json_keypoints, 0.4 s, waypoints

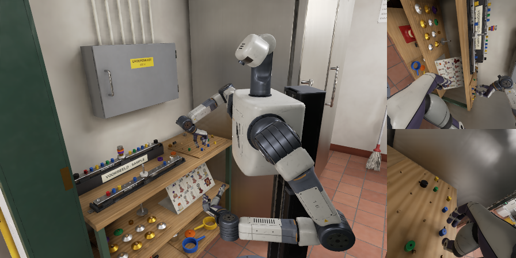R 226 -558 57, -10 -7 -99, -82 -56 12, 32, tips 15 23 124, 24 71 125, 6 70 125, -10 40 66, -21 39 59. L 215 -46 53, -29 -92 26, -64 38 66, 96, tips 15 12 123, 21 -106 124, 4 -106 125, -13 -107 122, -28 -104 102. Base. Camera 330 808 662, -4 -94 -34, -100 6 -4
{"right": {"points": [238.0, -549.6, 175.9, 247.8, -543.0, 53.7, 205.1, -572.3, 59.8], "thumb": [15.0, 23.3, 124.3], "index": [23.9, 70.6, 125.3], "middle": [6.4, 70.2, 125.4], "ring": [-9.9, 40.3, 66.0], "little": [-21.4, 39.3, 59.5]}, "left": {"points": [249.6, 65.0, 22.4, 177.8, -23.6, 91.5, 252.4, -68.0, 14.6], "thumb": [15.0, 12.0, 123.1], "index": [21.1, -105.7, 124.2], "middle": [4.0, -106.2, 125.3], "ring": [-12.5, -106.9, 121.5], "little": [-28.1, -104.4, 102.2]}, "base": [0.0, 0.0, 0.000]}

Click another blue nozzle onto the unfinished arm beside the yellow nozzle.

{"right": {"points": [235.6, -552.0, 174.9, 245.6, -545.6, 52.6, 202.3, -574.8, 58.8], "thumb": [15.4, 22.6, 124.5], "index": [23.5, 70.1, 125.9], "middle": [6.4, 70.9, 125.9], "ring": [-10.0, 40.0, 65.6], "little": [-21.3, 39.3, 59.0]}, "left": {"points": [249.8, 65.1, 22.5, 178.1, -23.5, 91.7, 252.7, -68.0, 14.7]}}
